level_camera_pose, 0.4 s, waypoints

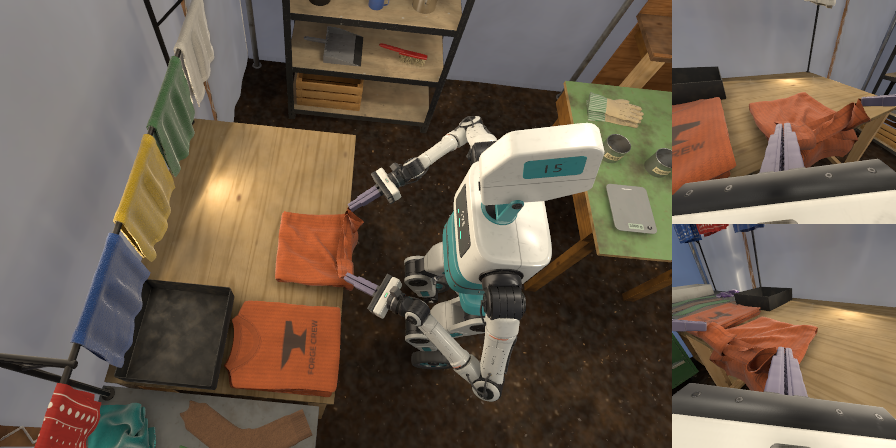R 138 1407 790, -83 33 -45, -41 19 89, 2. L 123 1408 517, -77 33 54, 51 -19 84, 3. Base. Camera 2304, 5 89 45, 100 -6 0
R535852448417533455459519589002 L531852379423533554551481584003 B500500500

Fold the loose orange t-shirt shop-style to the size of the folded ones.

R535854448417533455459518589000 L531854379423533555551481584001
